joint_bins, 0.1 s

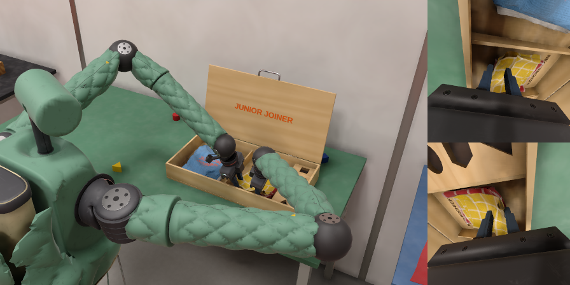R joints 103 74 -115 122 80 -59 -43, 677 -384 65, 29 18 -94, -95 -3 -30, 26. L joints 112 -4 -121 99 86 -50 16, 674 -289 65, 30 -15 -94, 95 3 30, 26. Torso joints 600. Base. Camera -533 -919 1172, 70 43 -56, 52 -85 0

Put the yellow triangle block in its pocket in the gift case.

131 128 130 128 137 120 126 59 129 130 131 128 139 126 121 59 128 128 128 128
